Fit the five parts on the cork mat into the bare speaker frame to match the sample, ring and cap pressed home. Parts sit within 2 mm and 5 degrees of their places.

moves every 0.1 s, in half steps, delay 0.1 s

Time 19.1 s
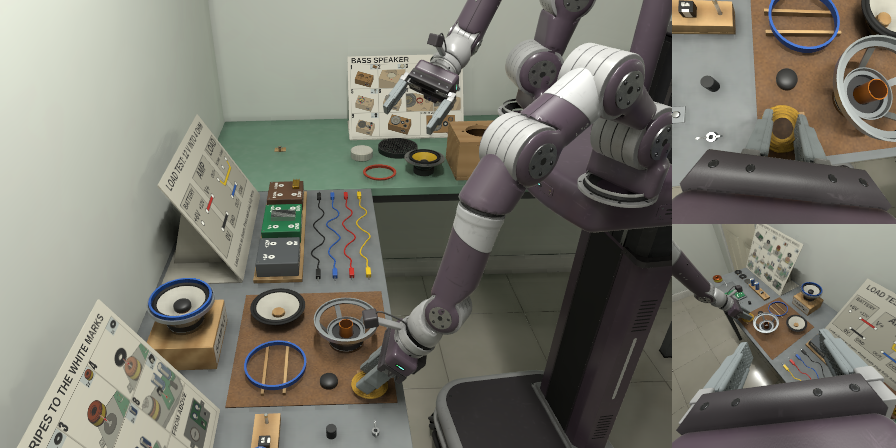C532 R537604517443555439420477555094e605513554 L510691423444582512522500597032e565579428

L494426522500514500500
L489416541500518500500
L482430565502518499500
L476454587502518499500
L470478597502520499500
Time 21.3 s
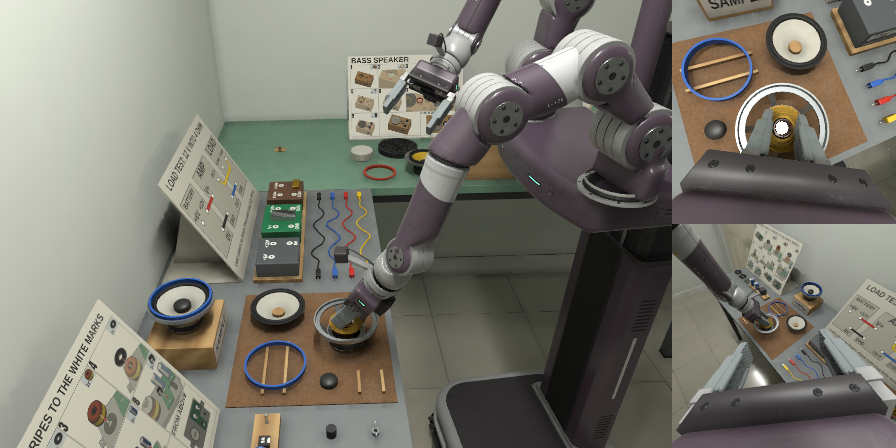C532 R536604517443555439420477555094e605513554 L499680454449582526547501588032e558571445

L503506501
L503506501
L503506501
L503508501
L503510501
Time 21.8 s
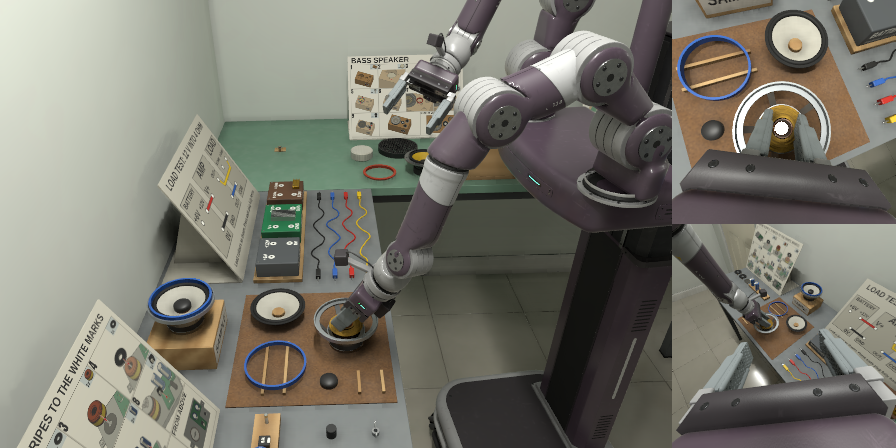C532 R536604517443555439420477555094e605513554 L499682454449582526547501588032e558573445

L502508499
L500508500
L503508501
L503508501
hold
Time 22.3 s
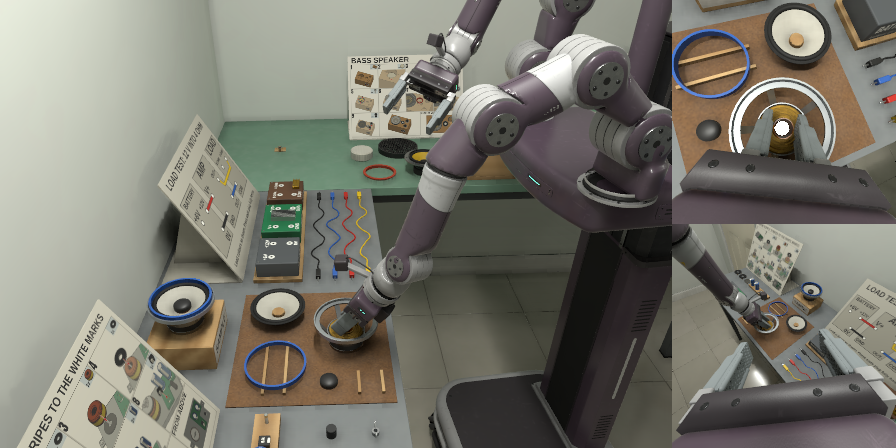C532 R536604517443555439420477555094e605513554 L499686454449582526547501588032e558576445

hold
hold
L503498501500500500514
L503498501500500500509
hold
L500498500
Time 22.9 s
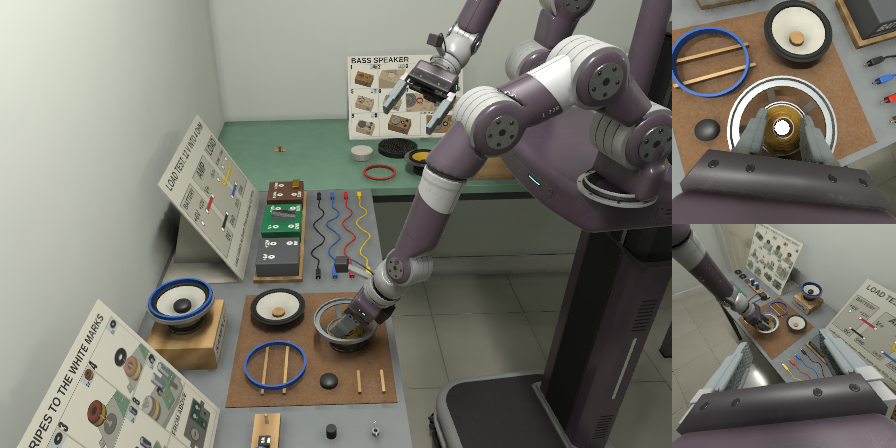C532 R536604517443555439420477555094e605513554 L499686454449582526547501588041e558576445

L500494500
L503478501500502500500
L500460504498504501500
L488450519494510506500
L474452535489518509500
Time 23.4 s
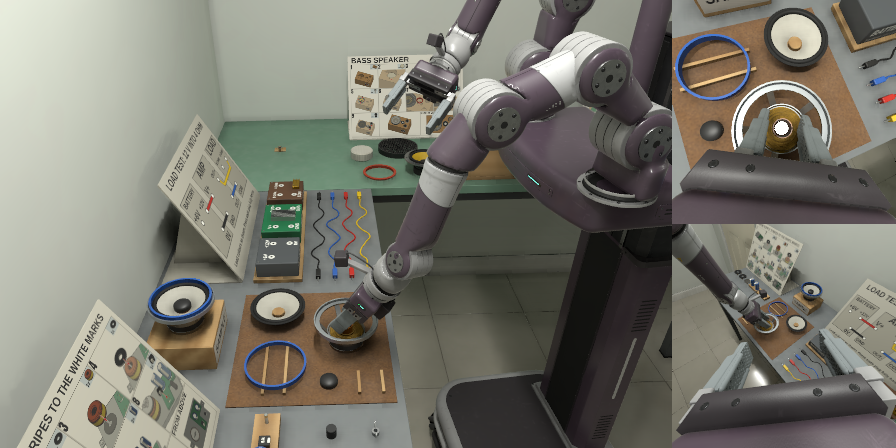C532 R536604517443555439420477555094e605513554 L499680455449582526549502587041e559570447

L461464549485524511500
L451476560484526512494
L447490564484528512500
L447498564485528513491
L450508565483526514500
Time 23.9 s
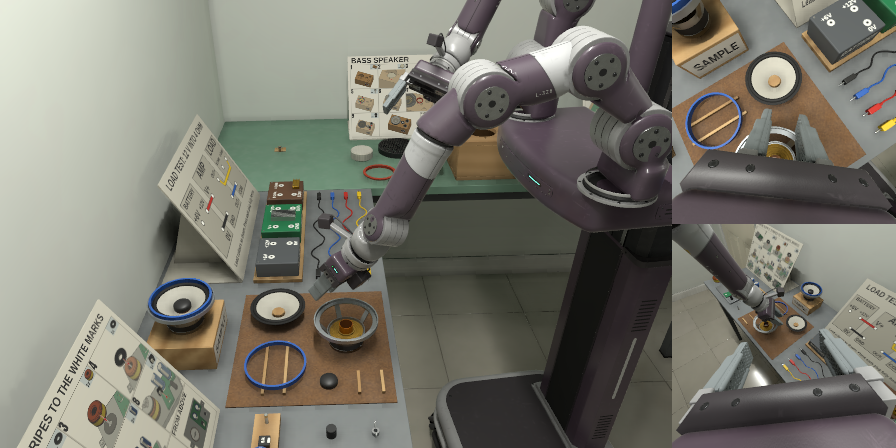C532 R536604517443555439420477555094e605513554 L487673468447581526565518574035e556569455

L452518562485526513496
L461528549490520510500
L474532531492512507500
L489526513
L499516503
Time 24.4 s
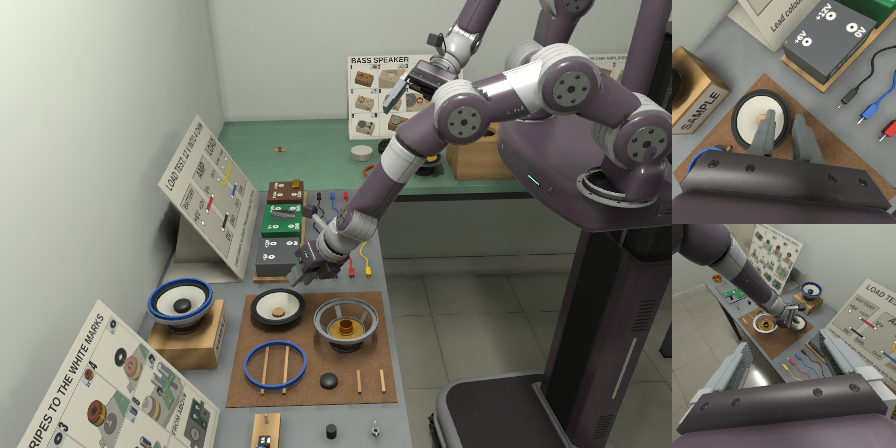C532 R536604517443555439420477555094e605513554 L475680483445579527576534555026e551582465

L502508499
L502502499
hold
hold
L500514500
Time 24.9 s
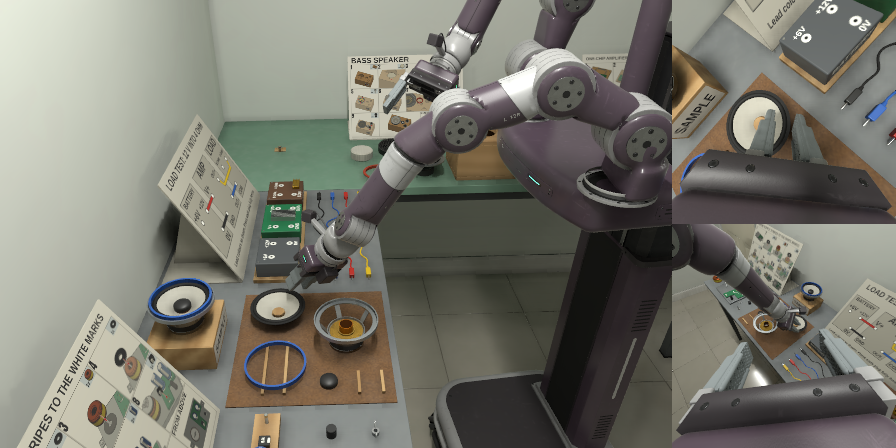C532 R536604517443555439420477555094e605513554 L475682483445579527576534556026e551583465

L500528500
L500524500
L500512500499498503500
L504506500
L503502501
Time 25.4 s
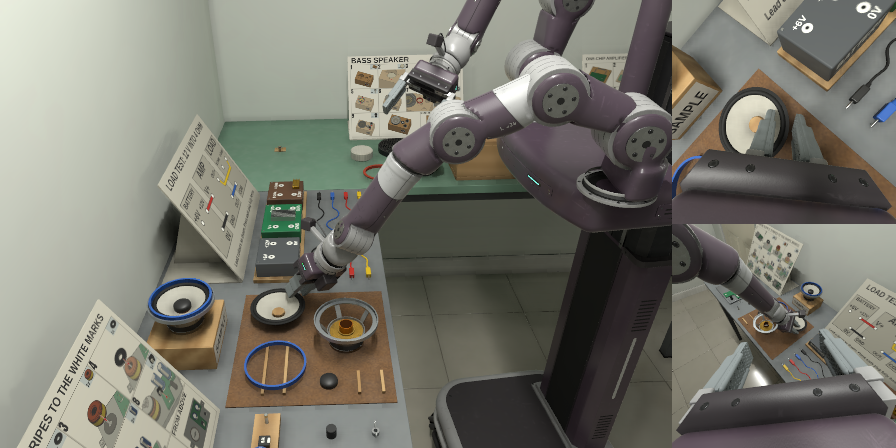C532 R536604517443555439420477555094e605513554 L474688483444579527575534556026e551589465

hold
L502498499
hold
L502498499500500500483
hold
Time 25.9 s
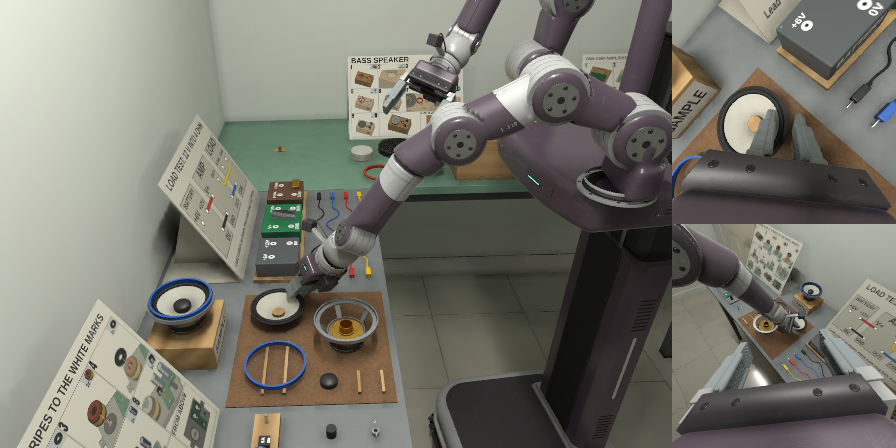C532 R536604517443555439420477555094e605513554 L474688483444579526575535556021e551589465

hold
hold
hold
L502498499500500500496
L502498499500500500504
hold
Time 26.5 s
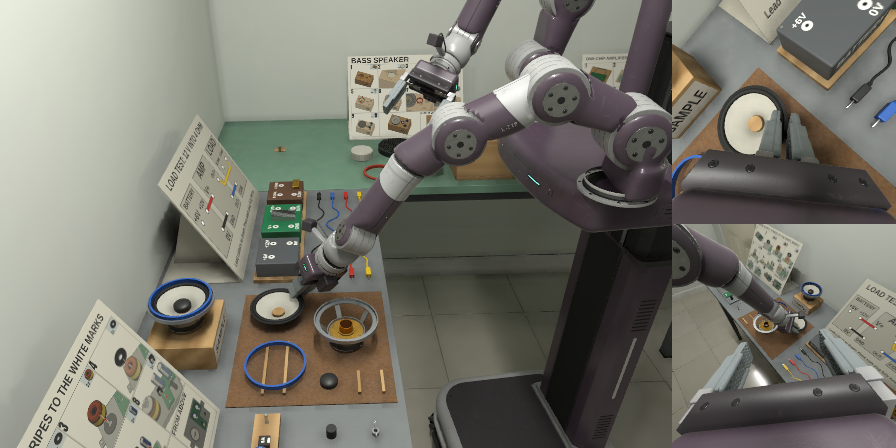C532 R536604517443555439420477555094e605513554 L474688483444579526575535556013e551589465

hold
L504476500502502499500
L508450498
L525432488500504500500
L545428474500506500500
Re500502500 L563440465502506499500e528424473
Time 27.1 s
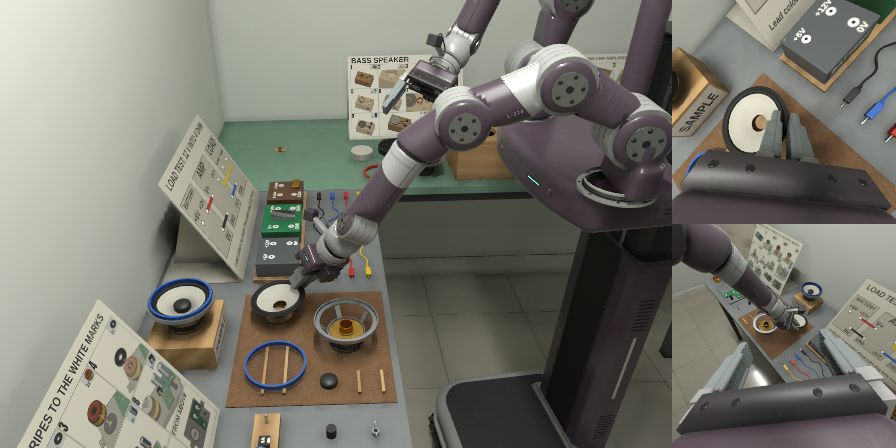C532 R536604517443555439420477555094e605513554 L476679482444578527576535555012e553580464

L575456458501506497500
L581470452501506497500
L585482452501508497500
L587494451502508499500
L582504454502506499500
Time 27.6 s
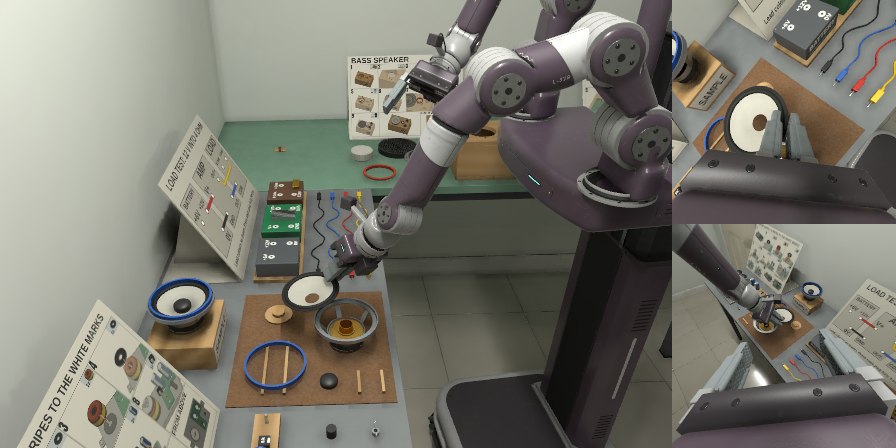C532 R536604517443555439419477555094e605513554 L499667469446578531579534550012e567563453

L566514463
L545520477499502498500
L524520489
L507516496
L502510499
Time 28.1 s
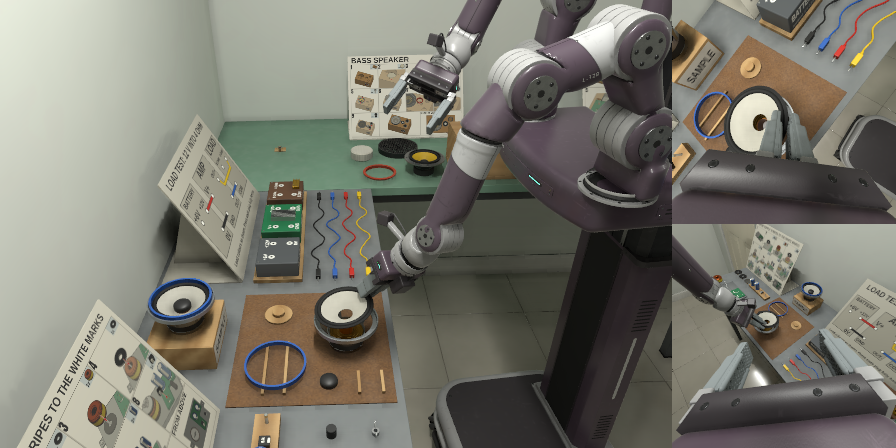C532 R537604517443555439420477555094e605513554 L511672462448579533581534548012e570564449

L503506501
L503504501
hold
L501500502
hold
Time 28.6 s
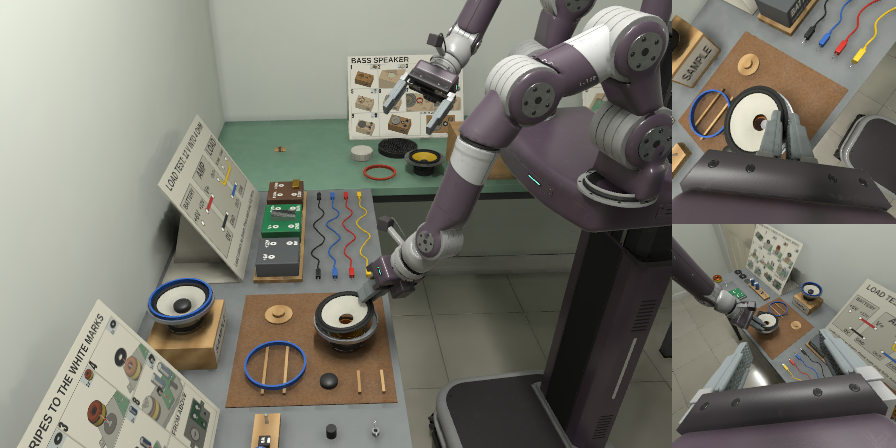C532 R536604517443555439420477555094e605513554 L511674462448579533581534548012e570566449

hold
hold
L503498498501500502500
L504502495501500506500
L504504495500500509500
L505504497500498509500
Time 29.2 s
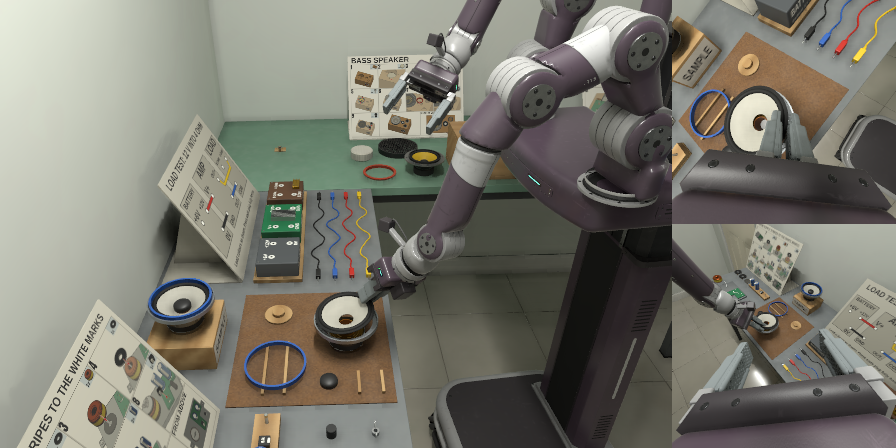C532 R536604517443555439420477555094e605513554 L512674461446578533580535548012e571567448

L503504498501498506500
L503506501
L503506501
L500506500
L502506499
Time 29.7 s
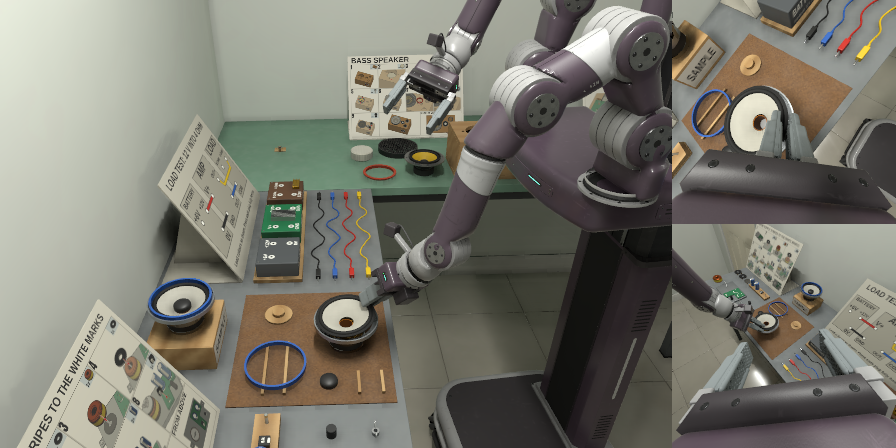C532 R536604517443555439420477555094e605513554 L512676461443575533578538549012e572570448

hold
hold
hold
L501498502500500500514
L501498502500500500509
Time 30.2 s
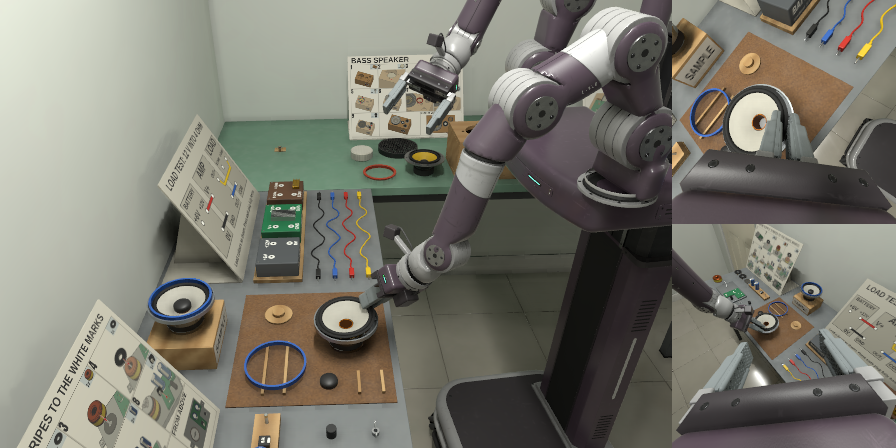C532 R536604517443555439420477555094e605513554 L512677461443575533578538549024e572570448

hold
hold
L500496500
L492482498502496496500
L478470494505488493500
L454474487507480487500
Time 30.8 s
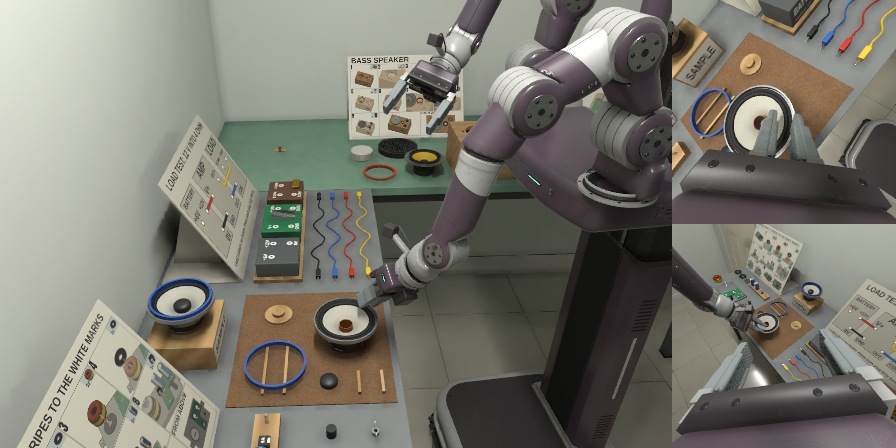C532 R536604517443555439420477555094e605513554 L511675461443576533578537550021e571569448

L432484481508474482500
L422494480508472482500
L424500479508472482500
L424504479510470481500
L424508479510470481500
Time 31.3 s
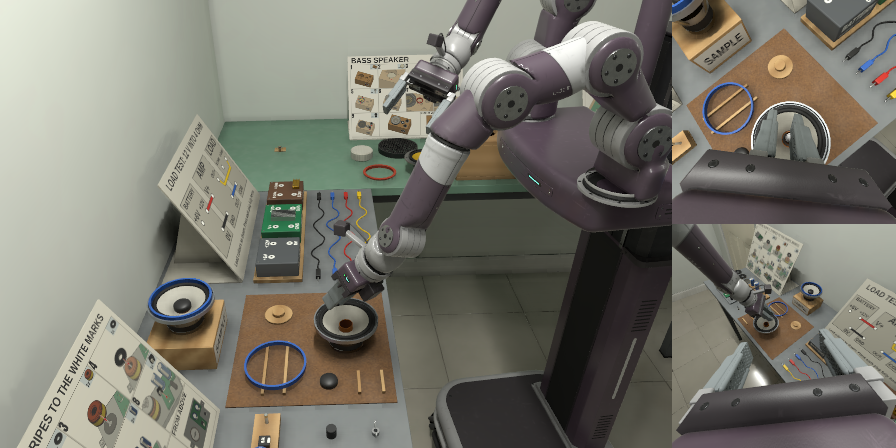C532 R536604517443555439420477555094e605513554 L491672455450582526567518572021e555567447

L426518480510470481500
L434528480509472483500
L449540483507476487500
L466546489504482491500
L484536495502490495500
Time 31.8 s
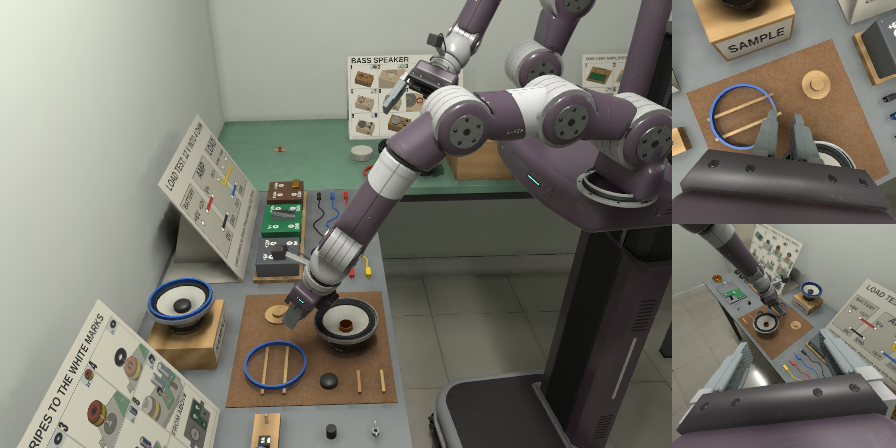C532 R536604517443555439420477555094e605513554 L473681450458588522548501588021e544582446

L495522498
L500510500
L503506501
hold
hold
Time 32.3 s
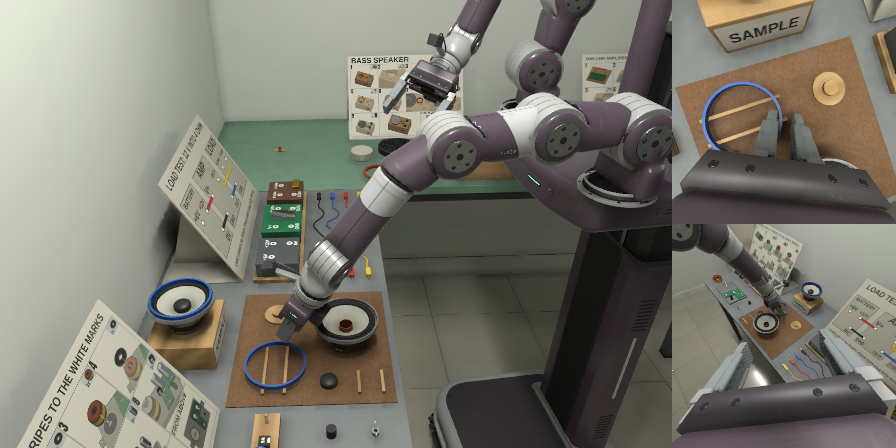C532 R537604517443555439420477555094e605513554 L472686449459589521546500589021e544586446

hold
L500512500
L499524498501500502497
L502522499
L502512499
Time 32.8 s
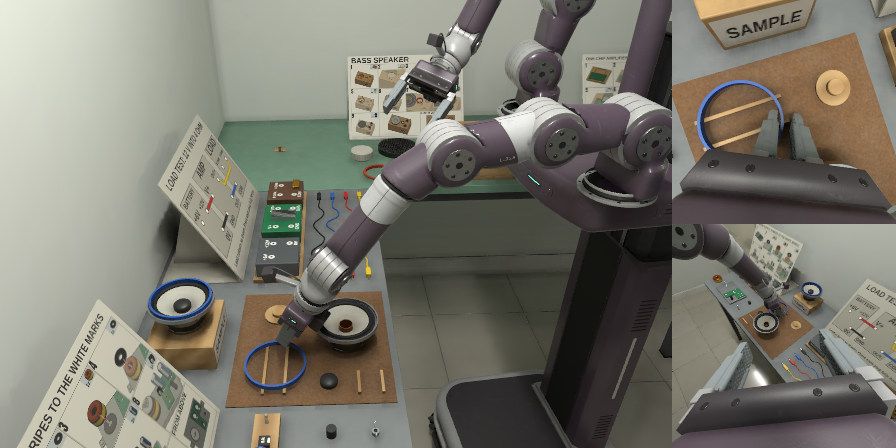C532 R536604517443555439420477555094e605513554 L471690449458588522546500589018e544590445

L500504500
L503500501
L503500501
hold
hold
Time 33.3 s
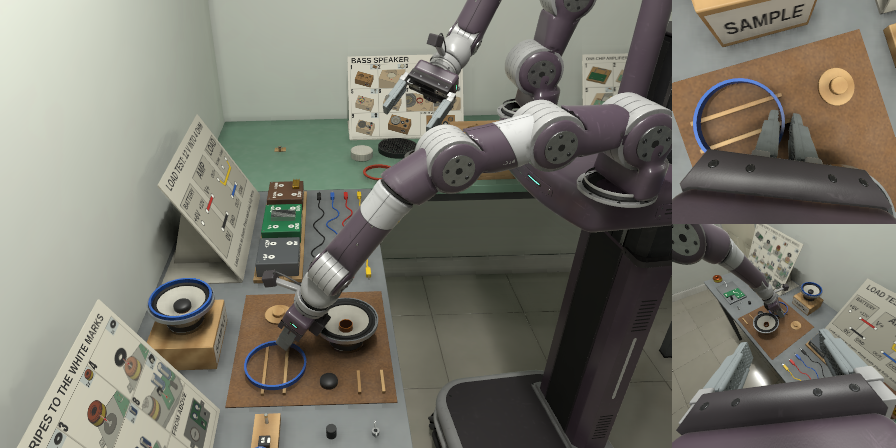C532 R536604517443555439420477555094e605513554 L471691449458588522546500589018e544591445

L503498501498500501482
hold
hold
hold
hold
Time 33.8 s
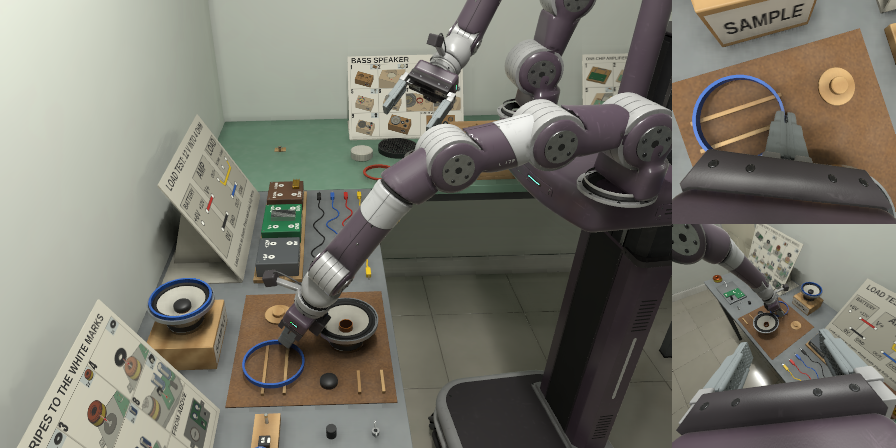C532 R536604517443555439420477555094e605513554 L471691449458588521546501589003e544591446

hold
L504470502500502500500
L509440504500504500500
L530424513502506499500
L550420524502508499500
L573436535501510497500
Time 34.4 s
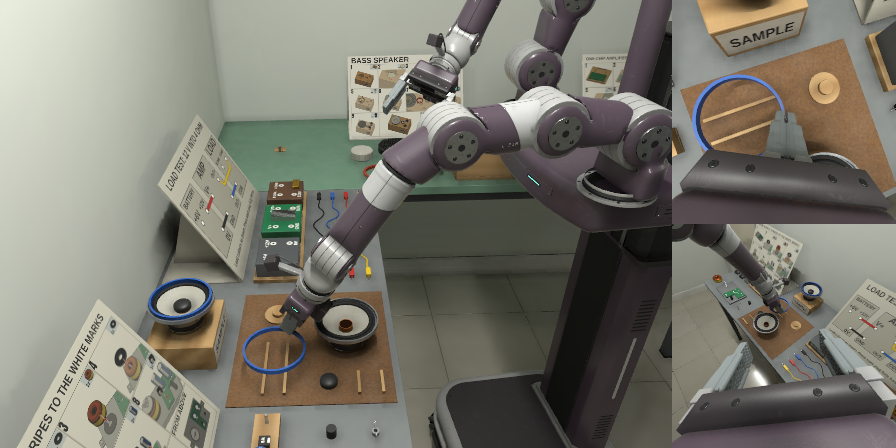C532 R536604517443555439420477555094e605513554 L475678451458588523548500588003e546573446

L591458543501510497500
L600476547501508497500
L600488547501508497500
L592500540501508497500
L577510535
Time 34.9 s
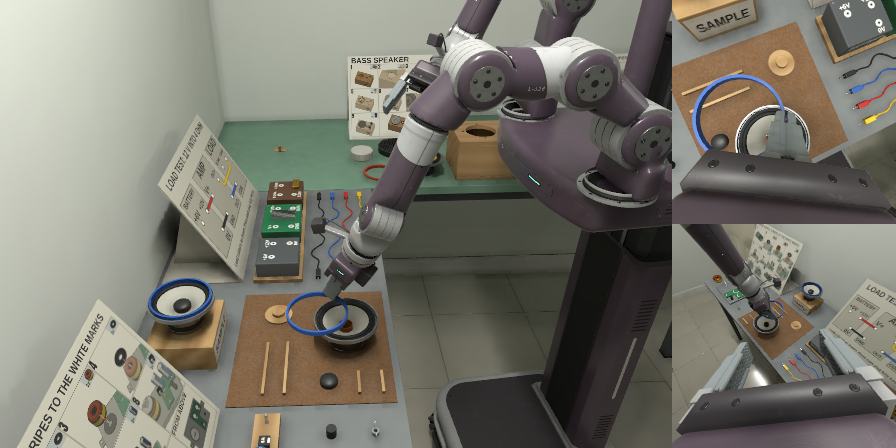C532 R536604517443555439420477555094e605513554 L497670461460588525554500584003e554559451

L547518522
L521520509500502500500
L506514503
L503508501
hold
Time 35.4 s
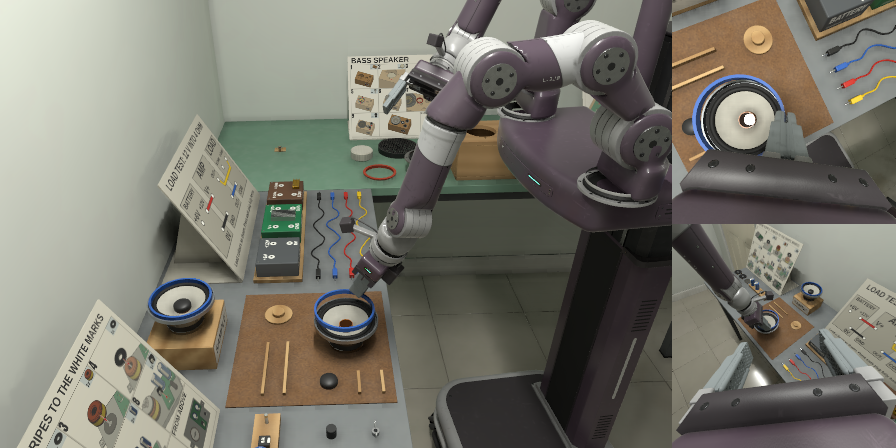C532 R536604517443555439420477555094e605513554 L507674466461588526556500583003e558560454

L503502501
hold
hold
hold
L502500499
L503504498
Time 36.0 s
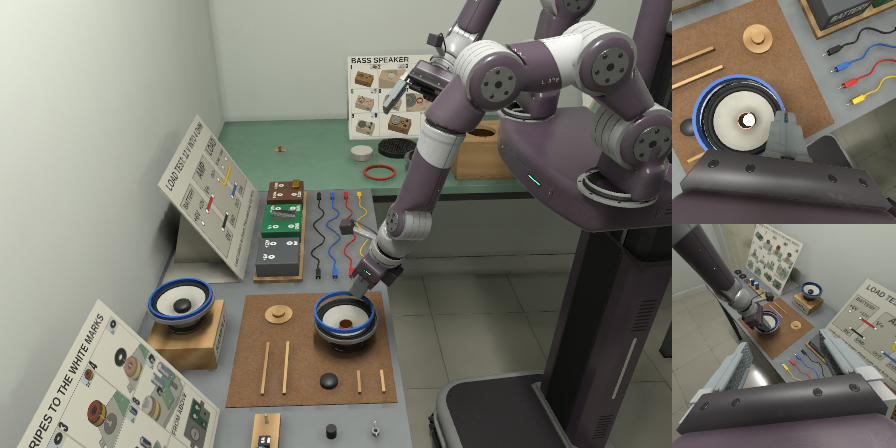C532 R536604517443555439420477555094e605513554 L507675466461588526556500583003e558561454

L505506497
L505508497
L503508498
L504506500
L504504500
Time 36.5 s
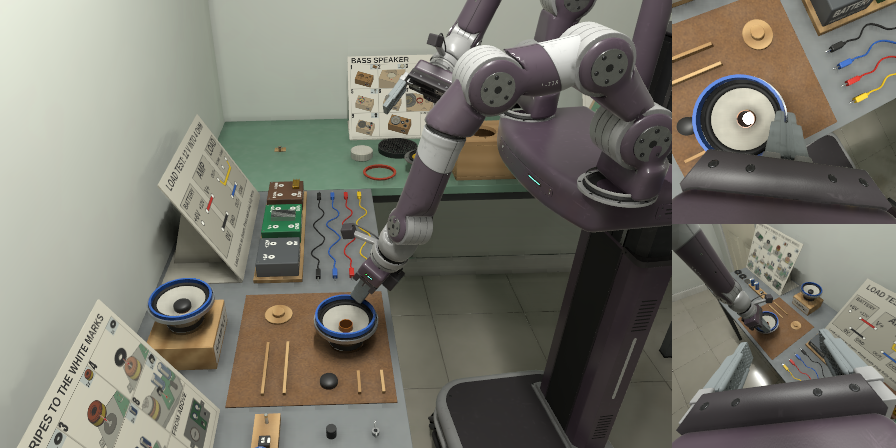C532 R536604517443555439420477555094e605513554 L508678466461588527556500583003e558563453

L502504499
L502504499
hold
hold
L502500499500500500515
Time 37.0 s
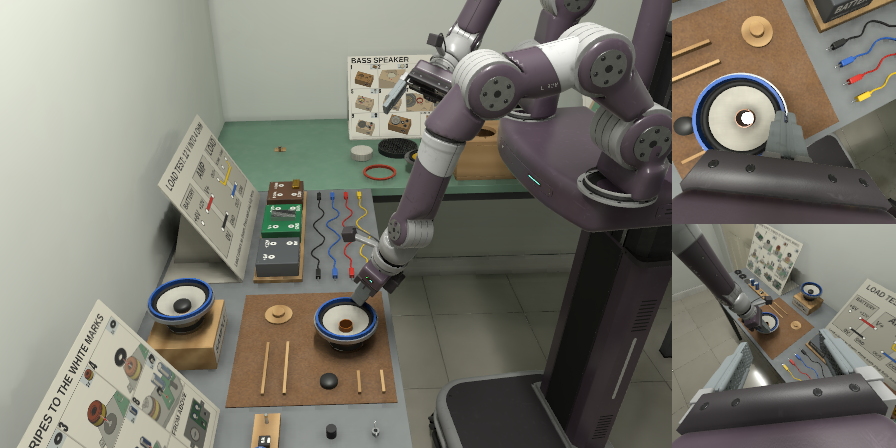C532 R536604517443555439420477555094e605513554 L508679466461588527556500583003e558564453

L502500499500500500511
hold
hold
L500496500
L496484498
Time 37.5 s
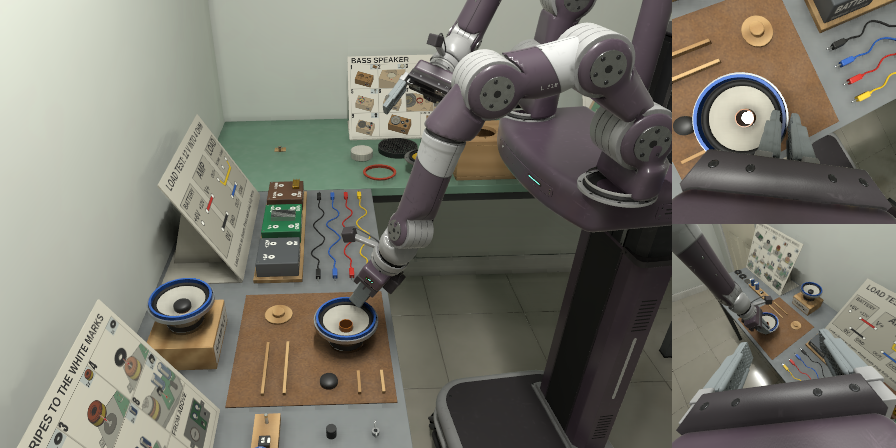C532 R536604517443555439420477555094e605513554 L508679466462588527556499583014e557564453

L491472492500500500508
L480478481
L469492474500500500538
L465498471
L464498470500500500540
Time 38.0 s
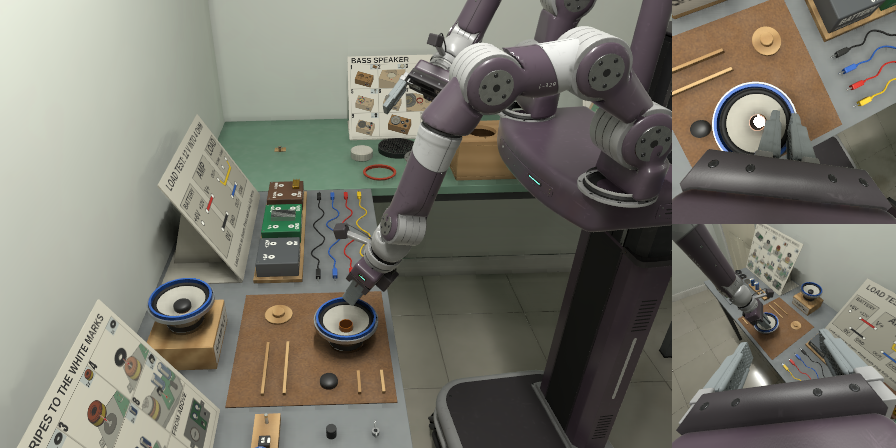C532 R537604517443555439420477555094e605513554 L502675461462588527556499583029e554562449

L473504476500500500537
L482510485499500503540
L492510493499500503500
L500510500
L501508502
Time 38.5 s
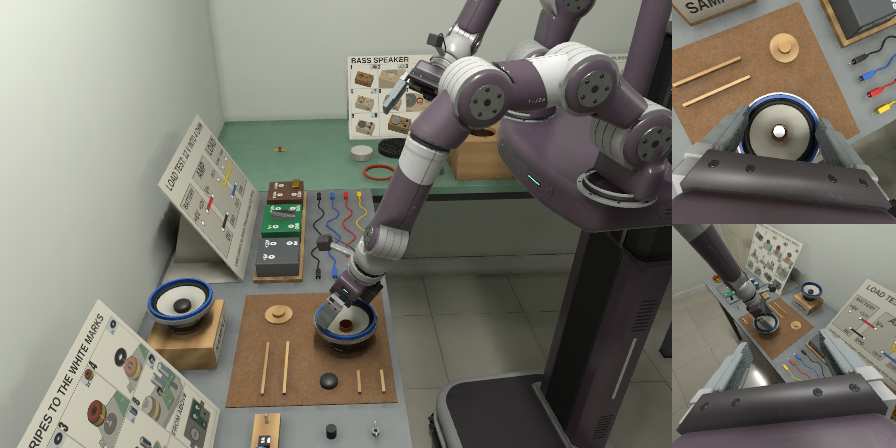C532 R536604517443555439420477555094e605513554 L497677456462588527556499583094e552566447

L501508502
L501508502
hold
hold
L501486502
L501464497502498499500
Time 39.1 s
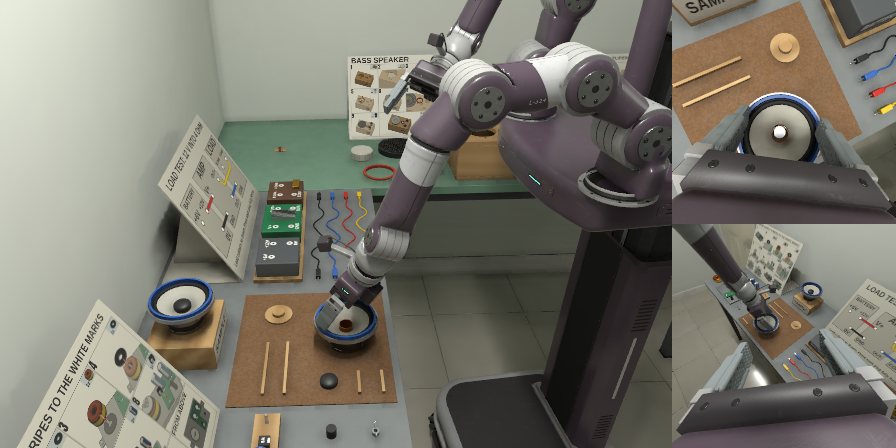C532 R537604517443555439420477555094e605513554 L497678456461588526556500583094e552566447

L496448481502492503500
L494450462503488505500
L489466435504484507500
L482488416505482509483
L479508411505480509500
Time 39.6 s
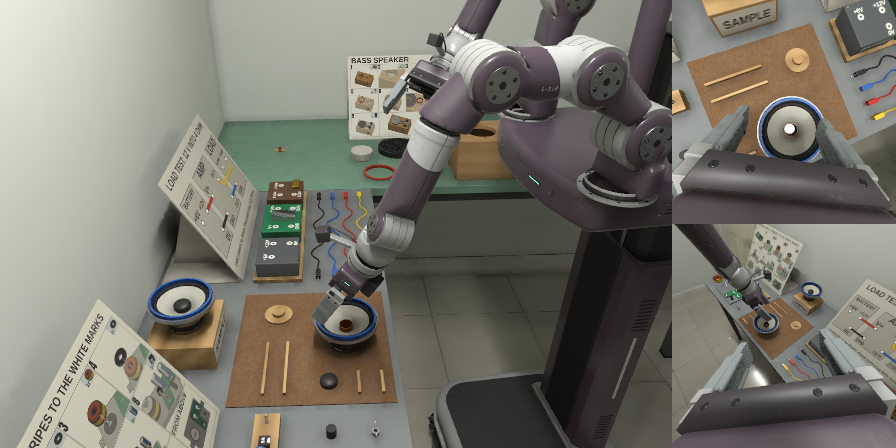C532 R537604517443555439420477555094e605513554 L495667447456586524549500587094e555559442

L481526417502480508475
L485548433502480508500
L492564454503482510491
L498564476501488506500
L500554491500492504500
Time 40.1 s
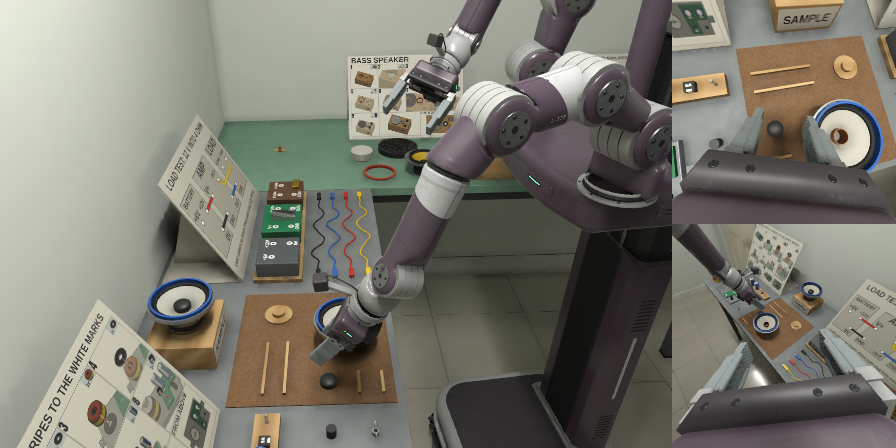C532 R536604517443555439420477555094e605513554 L490679427445581519531499595055e556575430

L501536497
L500516500
L504508502
hold
hold
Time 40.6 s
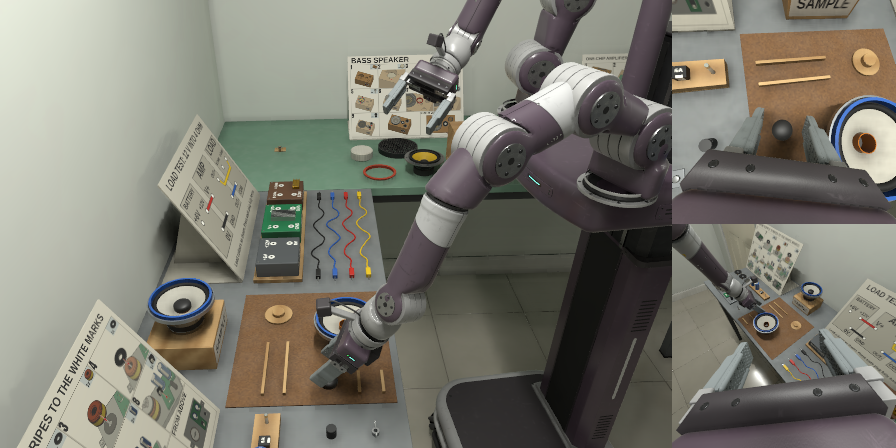C532 R536604517443555439420477555094e605513554 L490687426443580518529499596055e556581430

hold
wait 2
L502514503
L502528503498500501487
L504526502
L503514501
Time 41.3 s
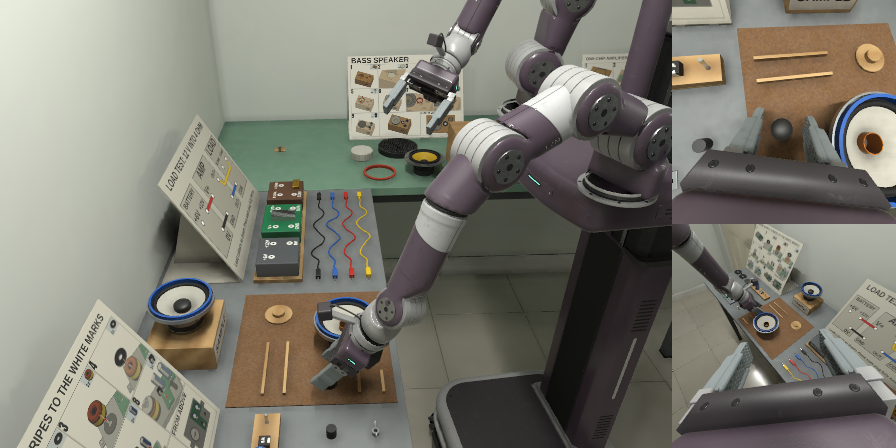C532 R537604517443555439420477555094e605513554 L490690426443580517529500596044e555584430

L503508501
hold
hold
L501498502
L501498502500500500487
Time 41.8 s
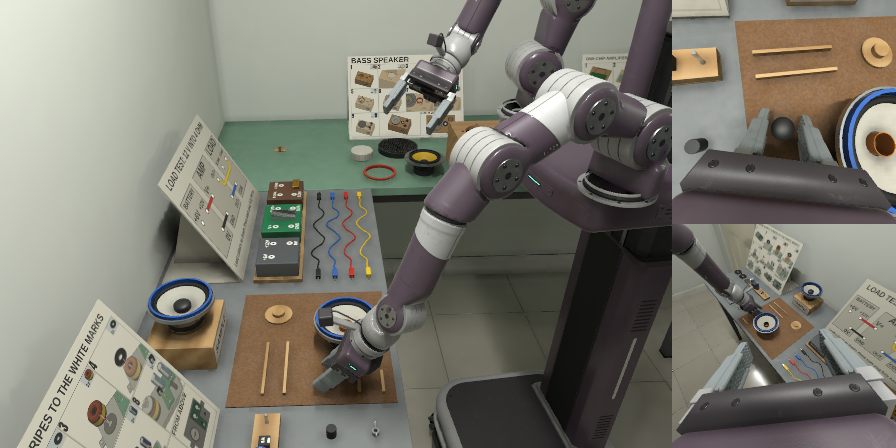C532 R536604517443555439420477555094e605513554 L490692426443580517529500596042e555586430

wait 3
L503498501500500500495
hold
hold
L501472502500504500500
L501444506500506500500
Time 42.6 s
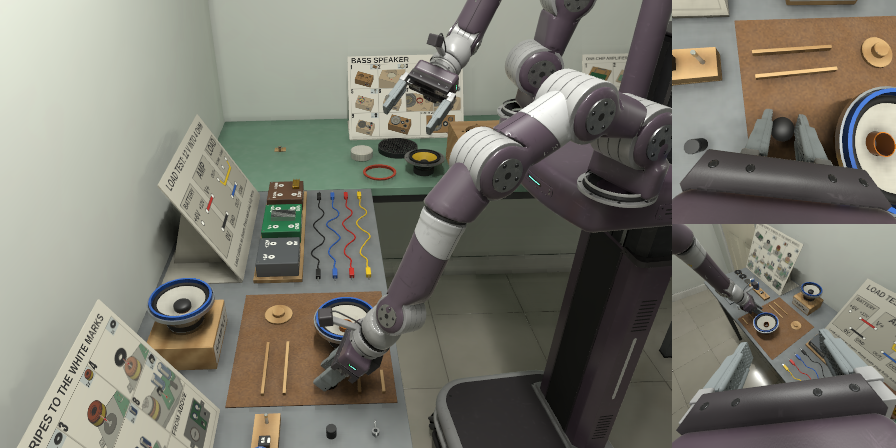C532 R536604517443555439420477555094e605513554 L490692426443581517529500596033e555586430

L508422518500510500500
L512412534500514500500
L519426558501514497500
Re500502500 L526446579501514497500e503438537
L531474591502516499500
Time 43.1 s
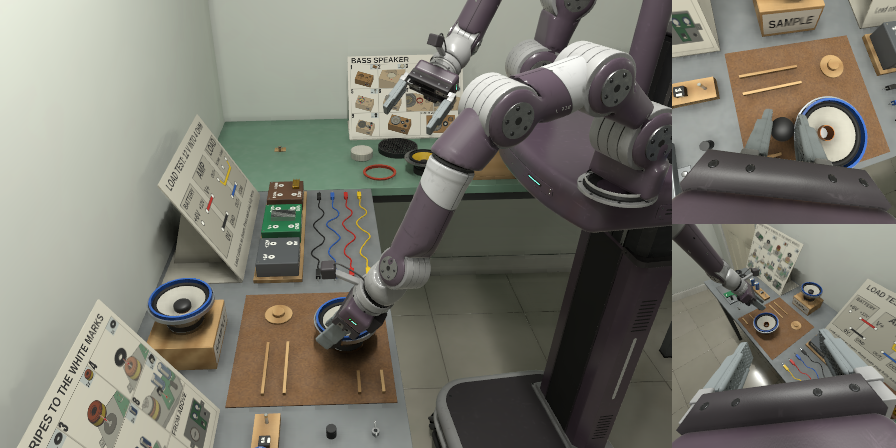C532 R537604517443555439420477555094e605513554 L493672436445581522539501592033e557568434

L532496592502516499500
L524518571500510500500
L517532546501506502500
L510530522
L505520504
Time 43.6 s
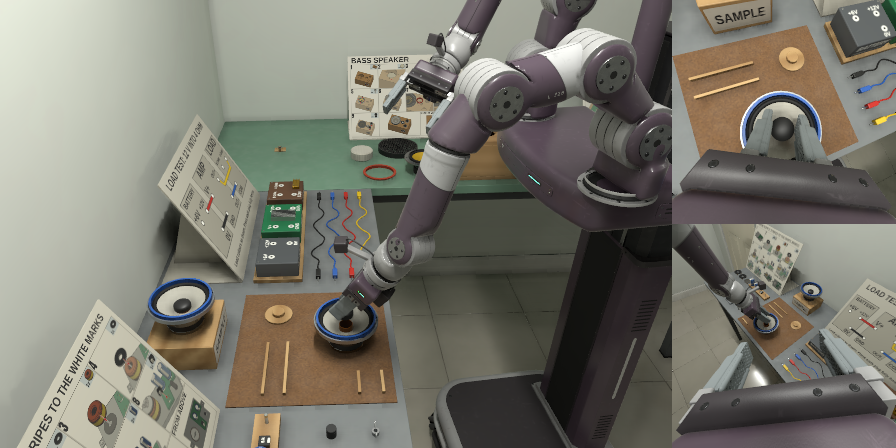C532 R536604517443555439420477555094e605513554 L499676454448581528547500588033e557566444

L504514500
L503508501
hold
L503502501
hold
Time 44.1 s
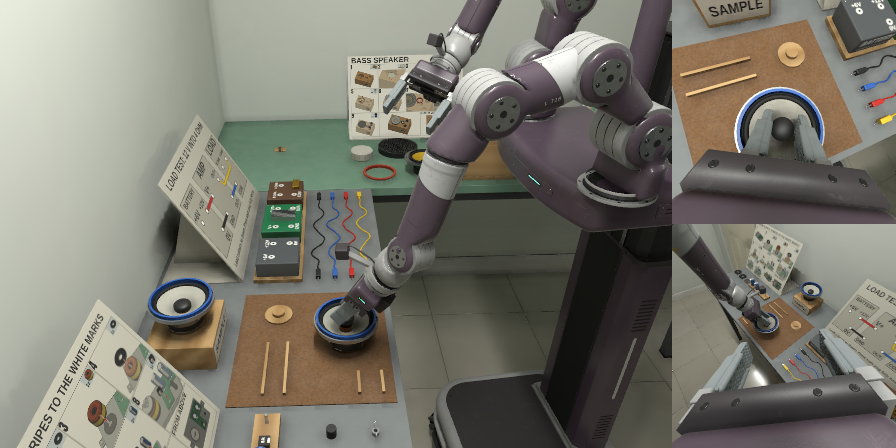C532 R536604517443555439420477555094e605513554 L499679455448580528547500588033e557569445

hold
hold
L502500499
L502504499
L502508499
L502508499
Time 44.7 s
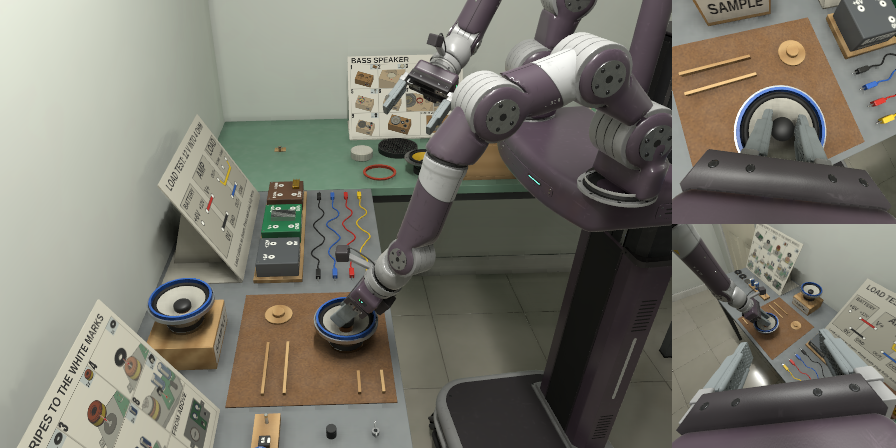C532 R536604517443555439420477555094e605513554 L499680454448580528547500588033e557571444

L502506499
L502506499
L503504501
hold
hold
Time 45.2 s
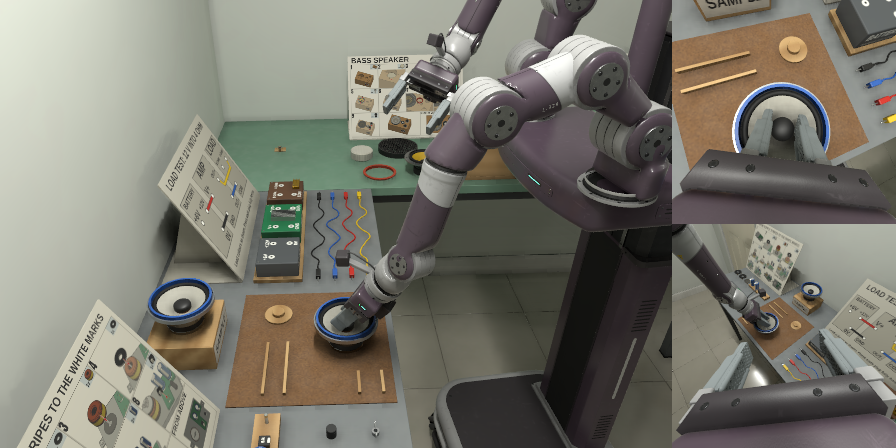C532 R536604517443555439420477555094e605513554 L499682454448580528547500588033e556572444

L501498502500500500514
L500498500500500500503
L502498499
L503486501
L503472501
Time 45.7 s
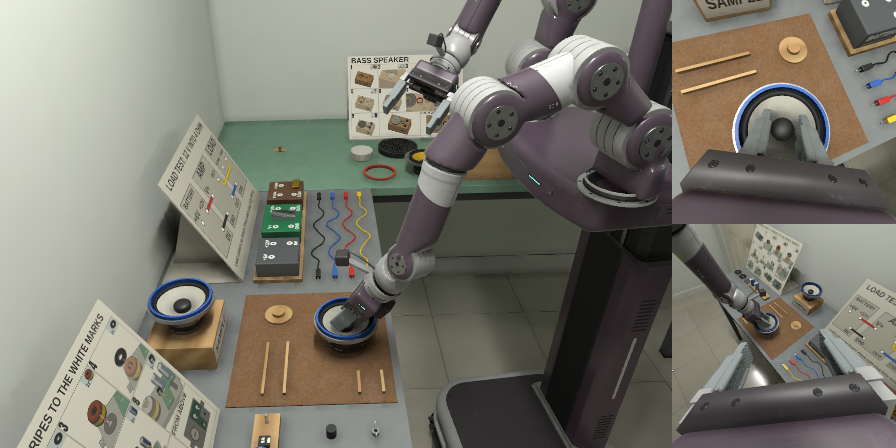C532 R536604517443555439420477555094e605513554 L499682454448581528547500588036e556572444

L503478501
hold
hold
L500498500500500500495
hold
